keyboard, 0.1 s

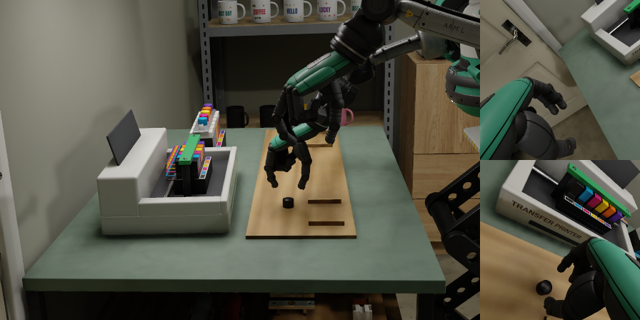R 80 467 1348, 0 100 0, -95 0 31, 26, tips 15 18 124, 15 75 125, 6 44 74, -10 41 65, -21 39 60. L 99 280 1031, 0 100 0, 100 0 -9, 43, tips 15 -18 125, 24 -76 125, 6 -76 125, -10 -40 66, -21 -39 59. Base. Camera 528, -1 29 96, 100 4 0

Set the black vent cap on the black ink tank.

R> f4 x2 thumb 0 2 0 index 0 -3 0 L> x1
